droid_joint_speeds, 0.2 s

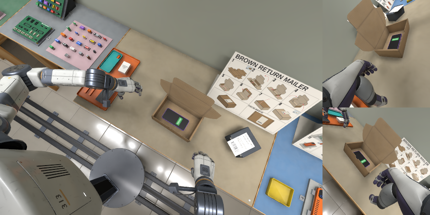R joints 3 55 -6 131 55 -73 9, 432 -263 961, 0 0 -100, 87 49 0, 31, tips 15 24 124, 21 70 126, 4 70 126, -13 70 122, -28 73 110. L joints 26 53 -43 124 42 -64 24, 465 180 906, 0 0 -100, -86 51 0, 80, tips 15 1 124, 21 -94 126, 4 -94 125, -12 -94 121, -27 -93 108. Torso joints 751. Base. Camera 346 -133 1645, 23 20 -95, 69 -72 2

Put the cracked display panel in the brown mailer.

[0.00, 0.00, 0.00, -0.01, 0.01, 0.00, -0.01, 0.68, 0.000, 0.000, 0.000, 0.000, 0.000, 0.000, 0.000, 0.000, 0.000, 0.000, 0.000, 0.000, 0.000, 0.000, 0.000, -0.11, 0.56, 0.01, -0.08, 0.82, 0.62, -0.99, 0.17, 0.000, 0.000, 0.000, 0.000, 0.000, 0.000, 0.000, 0.000, 0.000, 0.000, 0.000, 0.000, 0.000, 0.000, 0.000, 0.000, 0.000, 0.000, 0.00]
